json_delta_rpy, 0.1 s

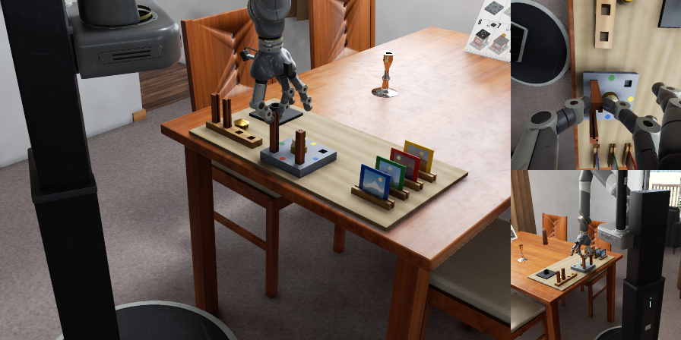R 435 116 149, 6 2 -100, 92 39 7, 12, tips 0 -18 175, 30 94 176, 0 17 177, -30 95 176. Base. Camera -96 -1181 765, 30 82 -49, 94 -35 -1

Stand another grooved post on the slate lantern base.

{"arm": {"position": {"x": 0.7, "y": -0.6, "z": -2.4}, "grip": 0.00}}
